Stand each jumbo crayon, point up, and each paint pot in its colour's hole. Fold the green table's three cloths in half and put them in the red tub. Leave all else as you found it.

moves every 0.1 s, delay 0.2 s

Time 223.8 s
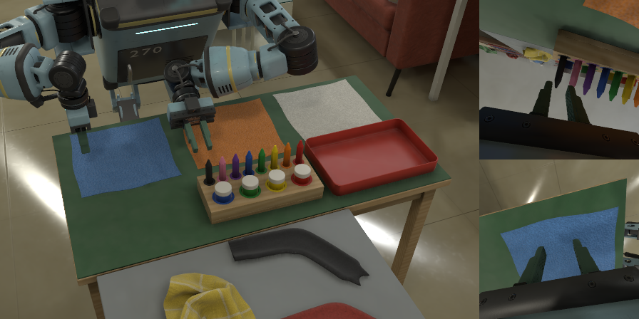C542 R406725518500600500468500595046e330678529 L482714503531534411594503534024e541680557

L492504511506488511500e483503494
L492505510506487511500e482490493
L491504510505487511503e484485494
L491504510505488511500e485485495
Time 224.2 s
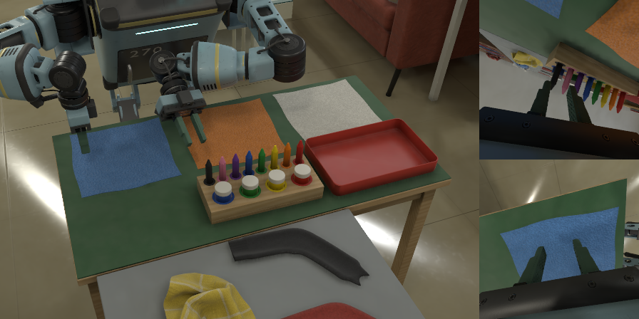C542 R406726518500600500468500595046e330678529 L478716509540547422584514552028e534684555

L491505509506488511500e487487496
L491505509506487512500e489491497
L491504510506487512504e491495498
L491504510506488511500e492498498
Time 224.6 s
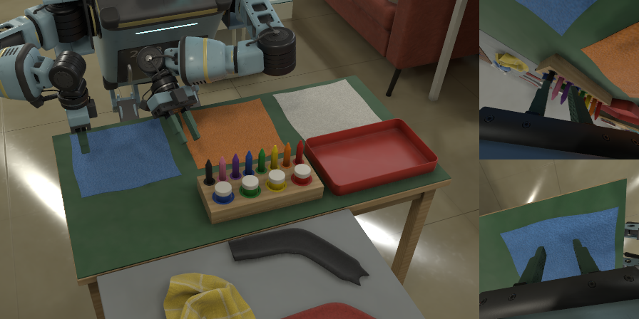C542 R406725518500600500468500595046e330678529 L475718513545560434570522568031e527678552

L490505510506488511500e492499498
L490505509506488511500e493498498
L490504509506488511503e495496499
L490504510506488512500e497495500
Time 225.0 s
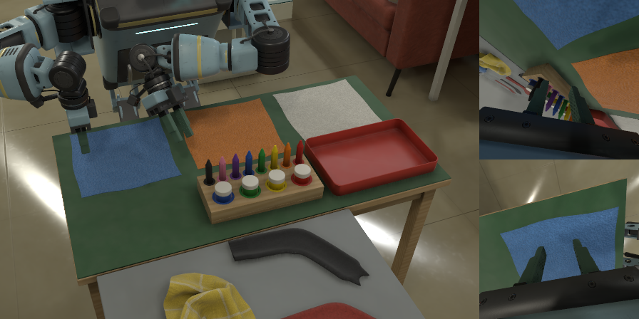C542 R406726518500600500468500595046e330678529 L470720517545573449551526582035e523676552

L490503510506488512500e498493500
L490504510506487511500e499493500
L490504509505487511503e499494500
L489503509505488511500e499495500
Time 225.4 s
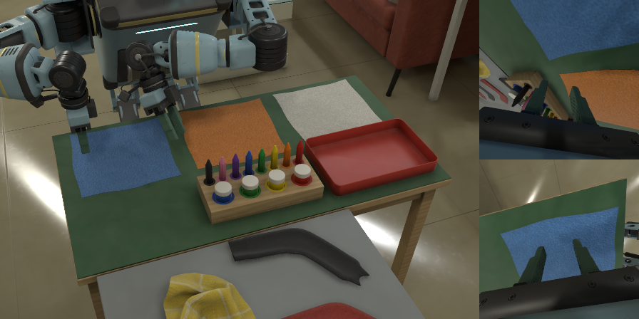C542 R406726518500600500468500595046e330677529 L466721521539585464530526592038e521674551

L489504510506488511500e500496500
L488503510506488512500e503493501
L489503509506488512503e502492501
L489503509506487511500e503494501
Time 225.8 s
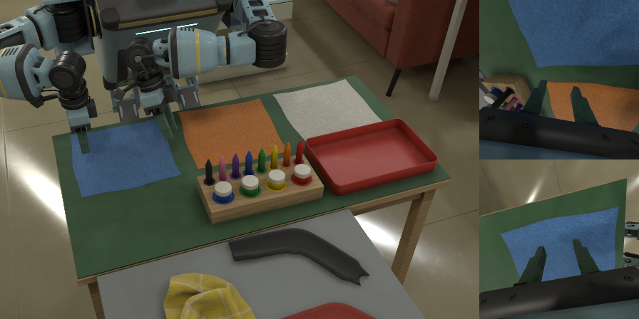C542 R406726518500600500468500595046e330678529 L461723526530593478508521597041e520672551

L489503509506488511500e504496501
L488503509506488512500e505501501
L489502509505488511503
L490502508505489510500
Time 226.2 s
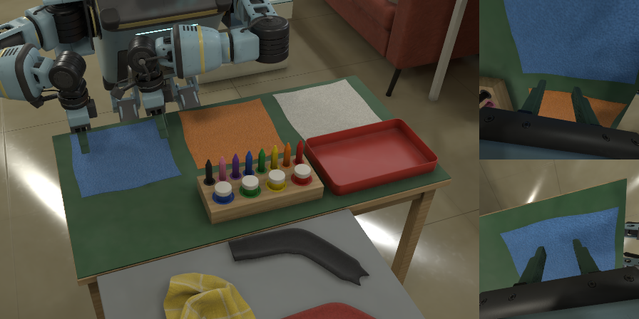C542 R406726518500600500468500595046e330678529 L456724530516598490486512598044e522669552

L491503506505491509500
L494502504503493507500
L495501504502495504500
L497500502501498502500
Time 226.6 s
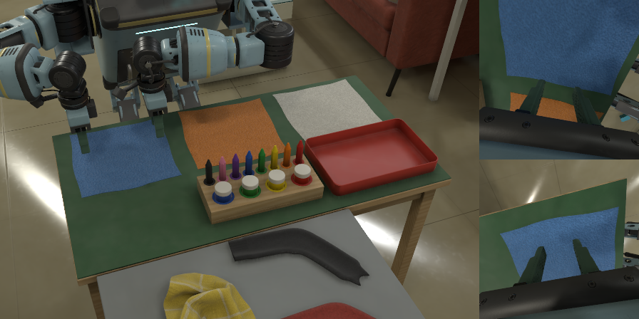C542 R406726518500600500468500595046e330678529 L452725533503600499470502595047e525673552

hold
hold
hold
R499506500500500500503 L501506501
R499512500 L501513501500500500503
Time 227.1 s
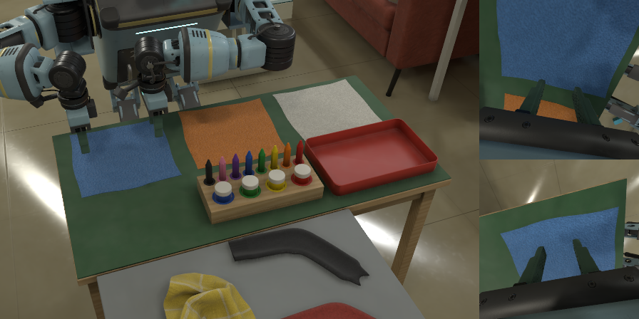C542 R406725518500600500468500595046e330678529 L451725533500600500467500594047e525674552

R498518500 L501519501
R497521499 L501522501
R497520499 L501521501
R498517500499500500500 L501517500500501500500
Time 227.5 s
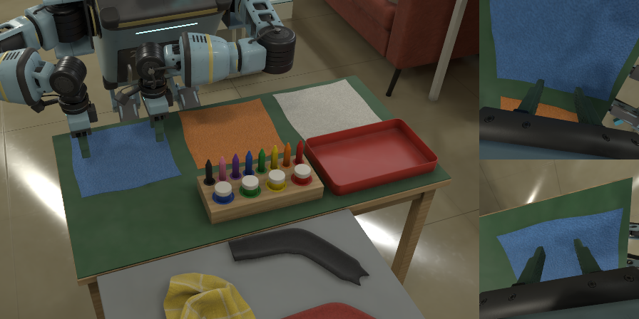C542 R406730518500600500468500595049e330679530 L451730534500600500467500594050e526677552

R499513500 L501513501
R499509500 L501510501
L501505500
R500501500
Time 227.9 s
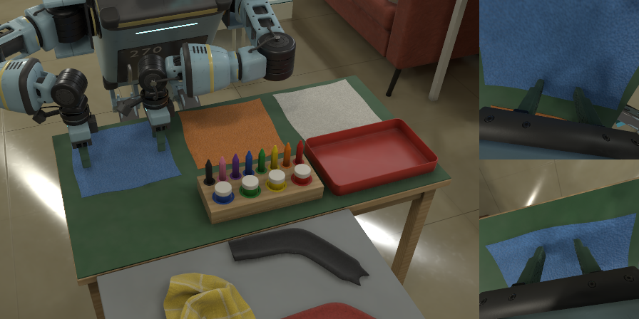C542 R405738518500600500468500595049e329682531 L452738534500600500468500595050e526682553

hold
hold
R500501500 L500501500
R500502500 L500502500
R500503500 L500503500
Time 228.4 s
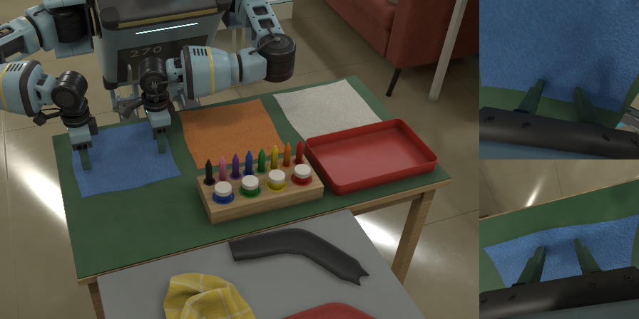C542 R405739518500600500468500595049e329682531 L452740534500600500468500595050e527683553

R500503500 L500503500
R500503500 L500503500
R500503500 L500503500
hold
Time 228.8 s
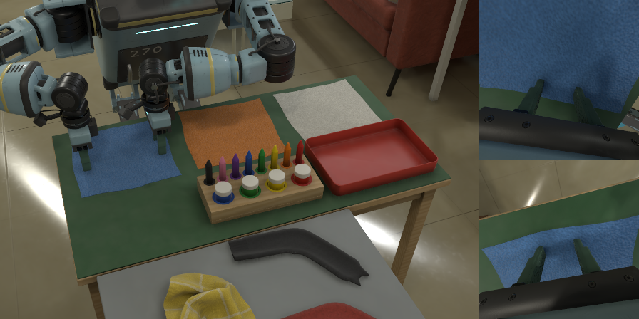C542 R405740518500600500468500595049e329683531 L452741534500600500468500595050e527683553

hold
R500503500500500500496 L500504500500500500495
L500503500
L500503500501500500500
R500502500
R500502500500500500494 L500503500501500500494
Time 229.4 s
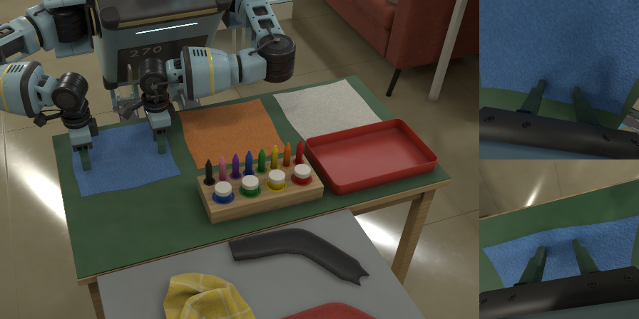C542 R405740518500600500468500595046e329683531 L452741534500600499468501595046e526683553

hold
R500503499
hold
R500502499500500499495 L500503501500500500495
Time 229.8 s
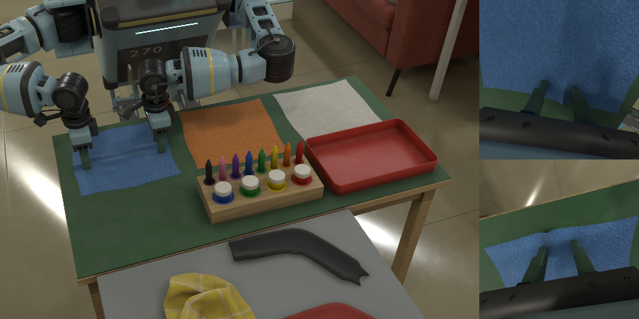C542 R405740518500600500468500595040e329683531 L452741534500600500468500595040e526683553

hold
R500503500
hold
R500502500500500500494 L500504500501500500495
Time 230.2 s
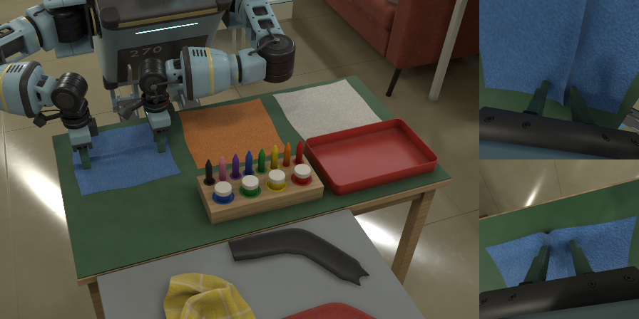C542 R405740518500600500468500595035e329683531 L452741534500600499468501595035e526683553

hold
R500503499 L500503501
hold
R500503499500501500495 L500503500500500500495
hold
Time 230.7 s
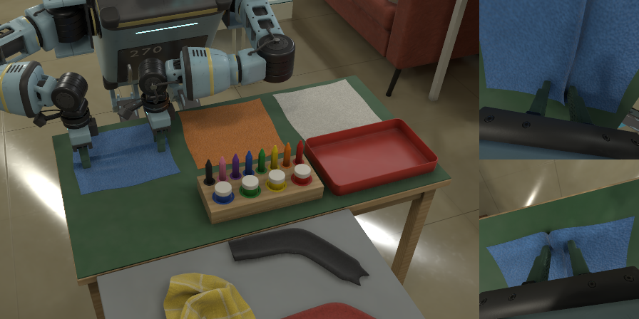C542 R405740518500600500468500595030e329683531 L452741534501600500468500595030e526683553

R500502500
hold
R500503500499500500495 L500503500501500501494
hold
hold
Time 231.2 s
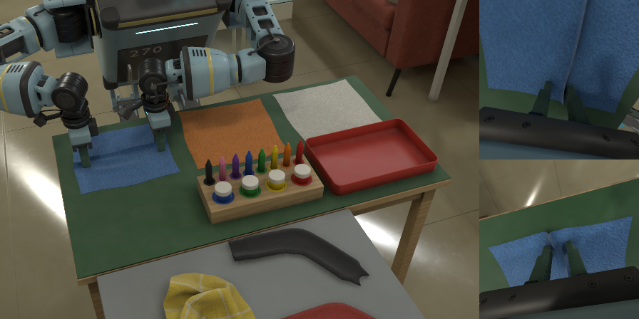C542 R405740518500600500468500595025e329683531 L452741534501600500468501595026e526683553

hold
R500502499501500500494 L500504501500500500495
hold
R500503499 L500503500
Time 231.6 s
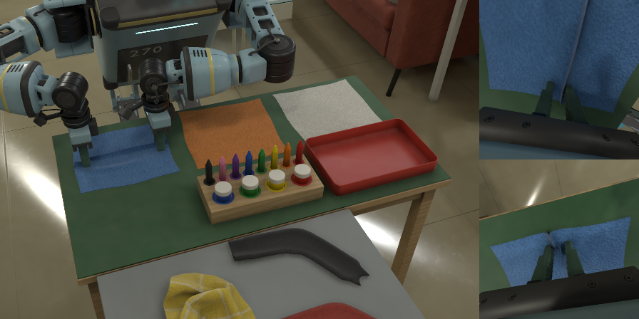C542 R405740518500600500468500595015e329683531 L452741534500600500468500595016e526683553

hold
R499503499499500500495 L500503500501500500494
hold
R500502499
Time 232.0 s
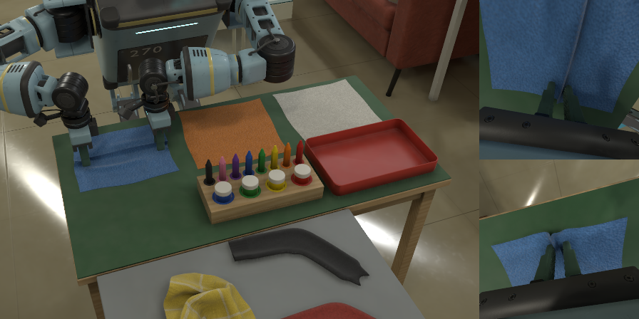C542 R405740518500600500468500595011e329683531 L452741534500600500468500595011e526683553

hold
R499503499500500500497 L500504500500500500497
L500503500
hold
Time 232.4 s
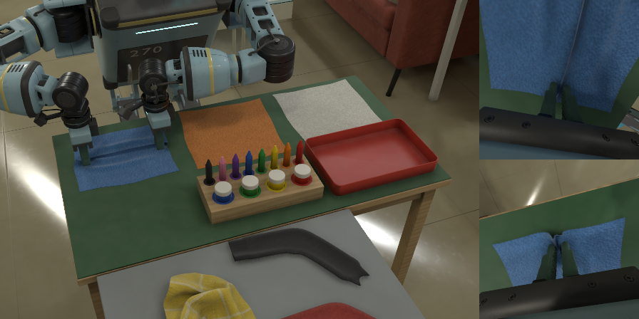C542 R405740518500600499468500595005e329683531 L452741534500600500468500595006e526683553

hold
R499503499500500500497 L501503499500500500497
hold
hold
hold
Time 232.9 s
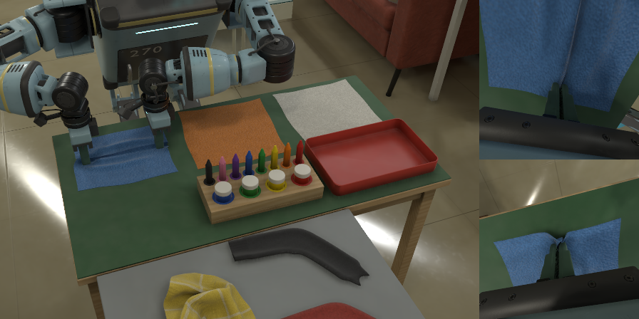C542 R405740518500600500468501595003e329683531 L452741534500600500468500595002e526683553

L501504499500500499497
hold
hold
R499495499 L501496499
R499487499 L501488499
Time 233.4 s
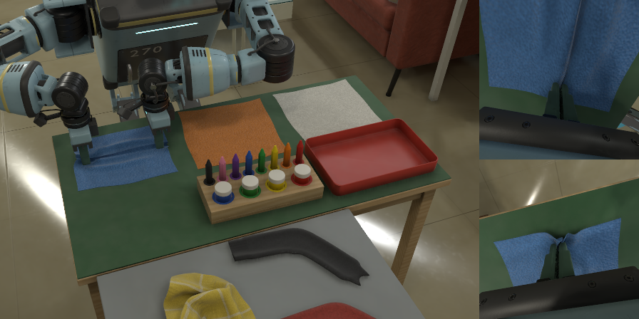C542 R405740518500600499468501595003e329683531 L452741534500600500468500595002e526683553

R499479499 L501478500
R500474500 L501472501
R500471500 L500471501
R500471500 L500472500
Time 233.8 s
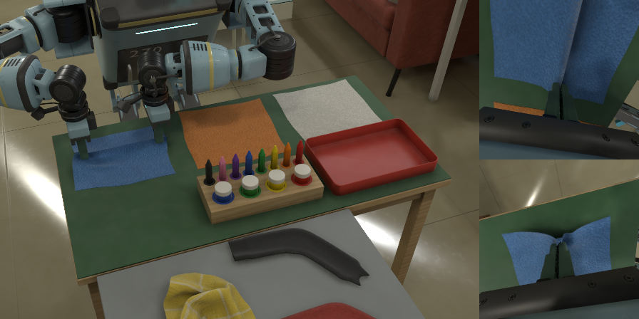C542 R405733518500600500468501595003e329681531 L452734534500600500468500595002e526681552

R499472499 L500471500
R499472499 L501471500
R499472500 L501471500e500483501
R500472500 L500471500501501500500e498481501
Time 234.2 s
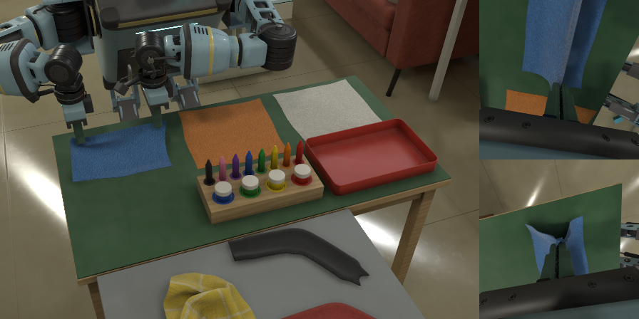C542 R405720518500600500468501595003e329678530 L452721534500600500468500595002e526674552

R500476500501501501500e505489496 L500475501
R499480500e502490498 L501479501500500500500
R499485500 L501484500
R500489499 L501489500
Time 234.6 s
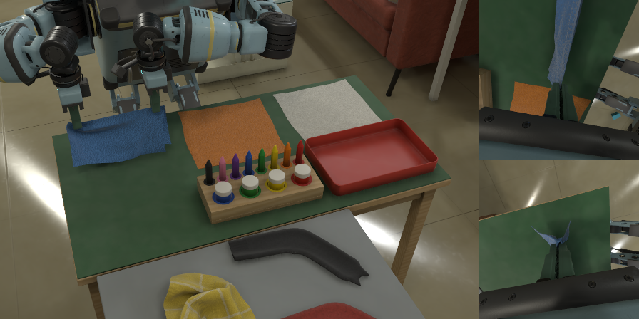C542 R405709518500600500468500595003e331673529 L452709534500600500468500595002e525667553

R500494499 L500495500
hold
hold
hold
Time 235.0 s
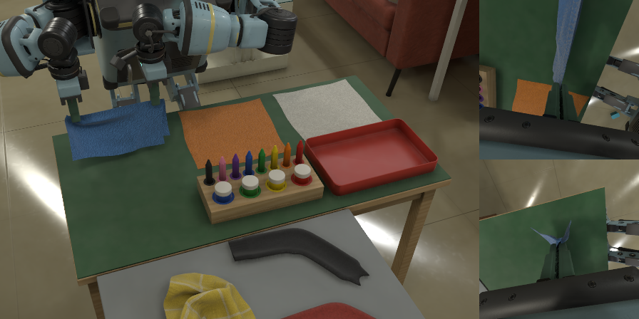C542 R405705518500600501468499595003e332671528 L452705534500600500468500595002e525664553

hold
hold
hold
hold
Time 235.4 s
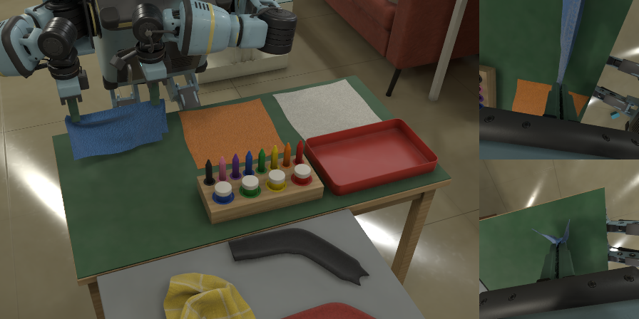C542 R405705518500600501468499595003e332671528 L452705534500600500468500595002e525664553

hold
hold
hold
hold
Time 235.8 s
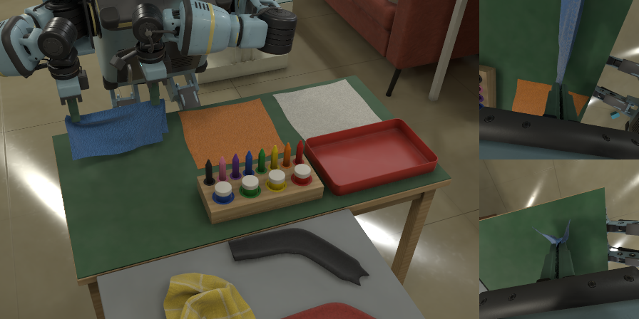C542 R405705518500600501468499595003e332671528 L452705534500600500468500595002e525664553

hold
hold
hold
hold
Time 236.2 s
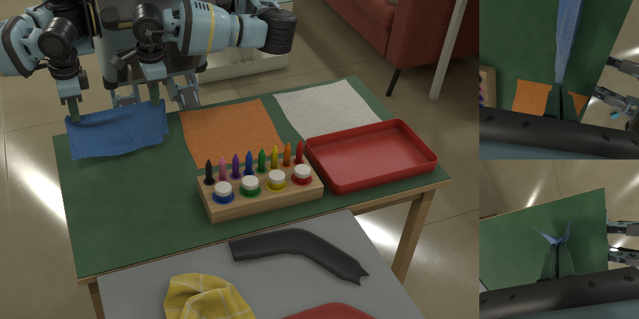C542 R405705518500600501468499595003e332671528 L452705534500600500468500595002e525664553

hold
hold
B500503500
B500507500
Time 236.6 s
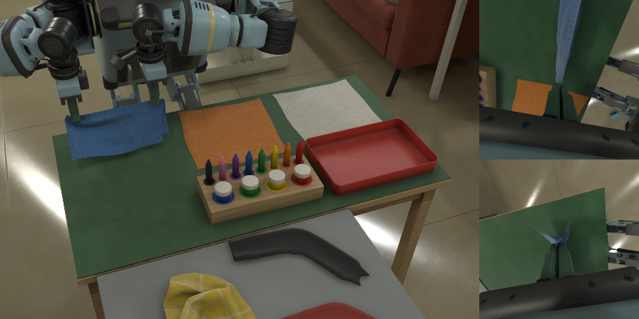C542 R405705518500600501468499595003e332671528 L452705534500600500468500595002e525664553

B500511500
B500515500
B500518500
B500521500
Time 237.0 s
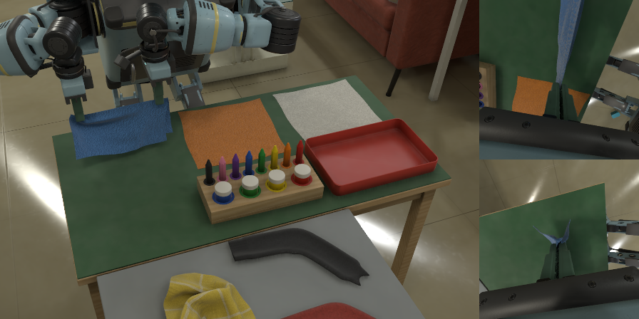C542 R408705519500600501468500595003e334671529 L455705535500600500468500595002e527664554

B500524500
B500527500
R500500500 B500529500
B500531501
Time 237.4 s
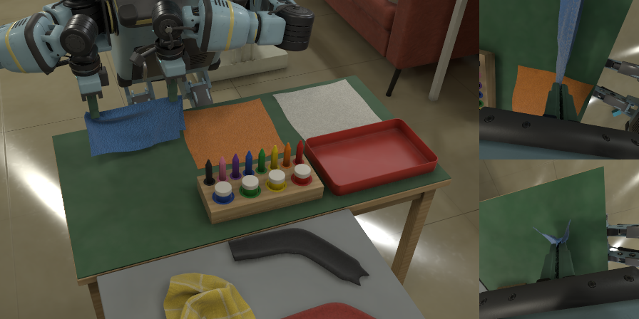C542 R417705522500600501468500595003e343671532 L464705539500600500468500595002e536664557

B500534501
B500536500
B500537500
B500537500
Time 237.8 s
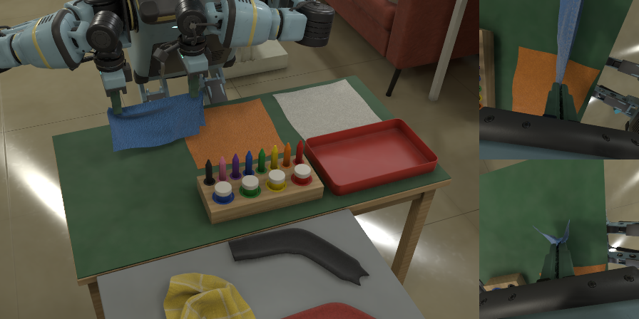C542 R430705527500600501468499595003e356671537 L478705544500600500468500595002e549664562

B500538500
B500538500
B500538500
B500538500
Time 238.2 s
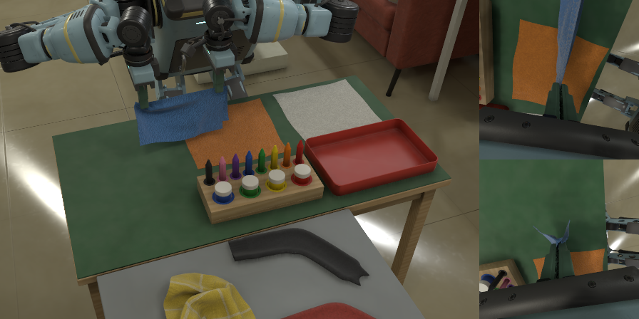C542 R446705533500600501468499595003e371671543 L493705549500600500468500595002e564664568

B500537500
B500536501
B500534501
B500532500
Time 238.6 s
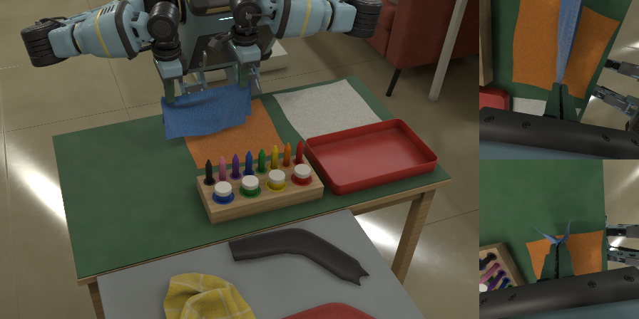C542 R462705538500600500468499595003e387671548 L509705555500600500468500595002e580664573

B500530500
B500527500
B500524500
B500521500
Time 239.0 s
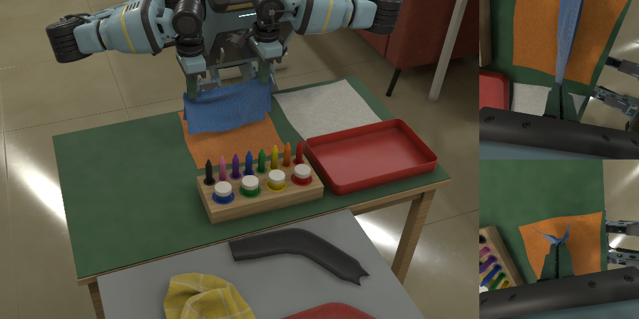C542 R475705543500600500468499595003e400671553 L522705560500600500468500595002e593664578

B500518500
B500515500
B500512500
B500508500
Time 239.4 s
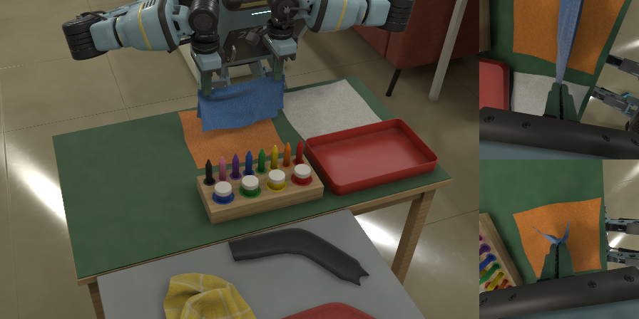C542 R483705546500600500468499595003e409671556 L530705563500600500468500595002e602664582

hold
hold
hold
hold
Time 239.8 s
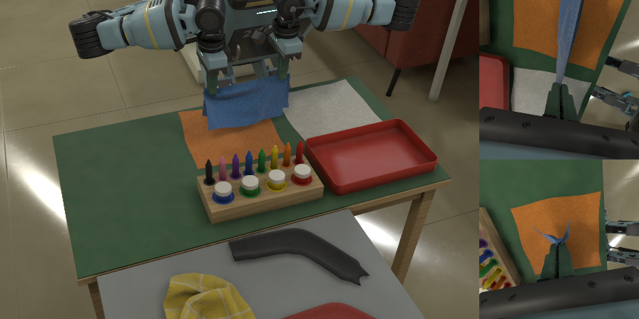C542 R486705547500600500468500595003e413671558 L533705564500600500468500595002e606664583

hold
R500500500 L500500500
hold
hold
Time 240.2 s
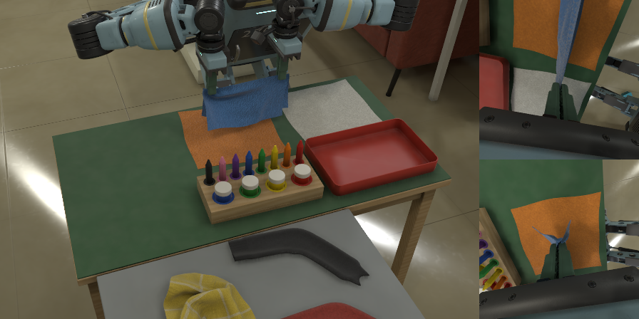C542 R486705547500600500468500595003e413671558 L533705564500600500468500595002e606664583

R501500500 L502500500
R509500501 L509500501
R517500501 L518500501
R526500501 L526500500
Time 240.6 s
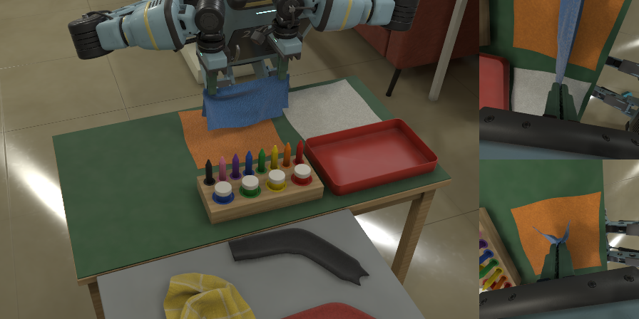C542 R486705547500600500468500595003e413671557 L533705564500600500468500595002e606664583

R531500501e525488482 L531500501
R533500502e528486482 L534500501
R533499502e529486485 L534500501
R533500502e529485487 L534501501e529491516
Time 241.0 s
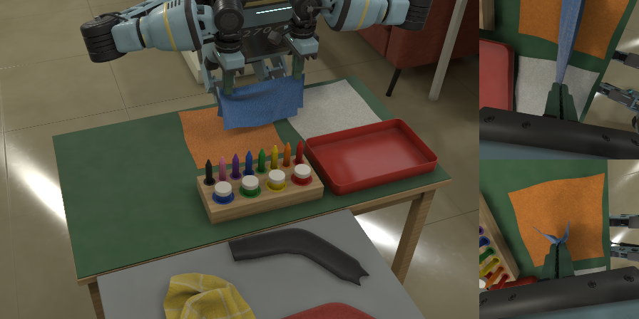C542 R498705548499600501468499595003e422669551 L545705564500600500468500595002e615665586

R533500501e532487487 L533500501e530486517
R533500502e533491488 L534499501
R533500502e532491490 L534500501
R534499501e531481494 L534500501
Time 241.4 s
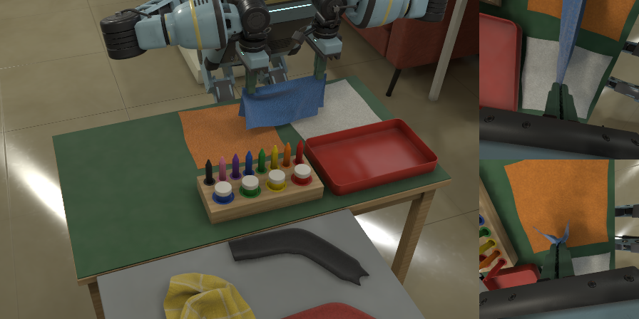C542 R512705548499600501468499595003e435663544 L559705565500600500468500595002e628663592

R533499501e530471499 L534500501
R533499502e529471501 L533500501
R533500502e531475502 L533500501
R533500501e533481502 L534499501499501499500
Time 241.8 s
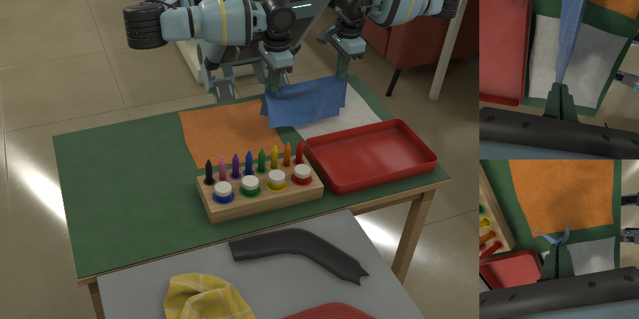C542 R527705549499600501468499595003e449655541 L574705565500600501468499595002e639664600

R532500501e533487502 L533500501
R529500501499500499500e529491502 L530500501
R525499501e524494502 L525500500
R518500501 L518500500
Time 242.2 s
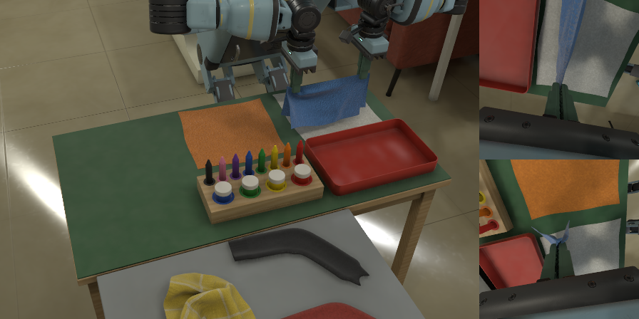C542 R541705550499600501468499595003e464647542 L588705566500600500469500595002e649666608

R512500501 L513500501
R506500500 L507500501
L502500500
hold
